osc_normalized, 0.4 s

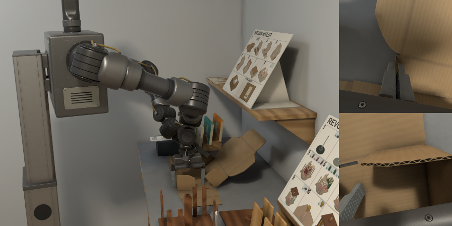R 465 -41 13, 2 -1 -100, -98 20 -2, 109. L 611 115 70, 76 -16 -63, -21 -98 0, 3. Base. Camera -111 -1597 711, 30 93 -23, 95 -31 -3

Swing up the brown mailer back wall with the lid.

[0.004, 0.002, 0.000, 0.000, 0.000, 0.000, -0.97, -0.162, 0.039, -0.020, 0.007, 0.027, 0.004, 1.00, 0.000, 0.000, 0.000]
